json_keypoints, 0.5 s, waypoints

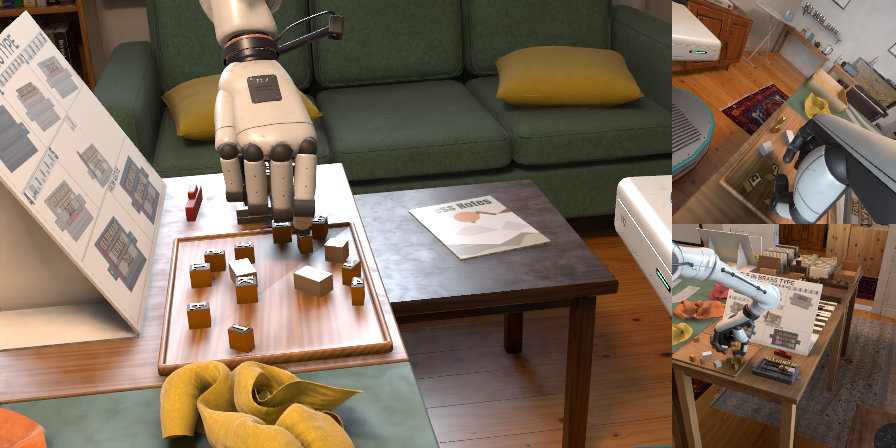R 591 10 38, 0 0 -100, -24 97 0, 10, tips 24 44 154, 25 90 157, 9 61 105, -14 57 94, -31 55 85. Camera 503 997 474, 4 -91 -40, -100 -2 -5
{"arm": {"points": [591.4, 10.4, 157.8, 594.8, -4.0, 37.8, 587.6, 24.9, 37.9], "thumb": [24.2, 44.4, 154.4], "index": [24.6, 89.7, 156.9], "middle": [9.1, 61.3, 105.4], "ring": [-13.9, 57.0, 94.0], "little": [-30.5, 54.9, 84.6]}}

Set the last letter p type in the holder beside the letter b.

{"arm": {"points": [579.2, 10.7, 151.4, 583.3, -3.4, 31.4, 575.6, 25.0, 31.4], "thumb": [24.3, 43.7, 154.4], "index": [24.1, 89.9, 157.0], "middle": [8.9, 61.7, 105.0], "ring": [-14.0, 56.9, 94.1], "little": [-30.2, 55.0, 84.7]}}
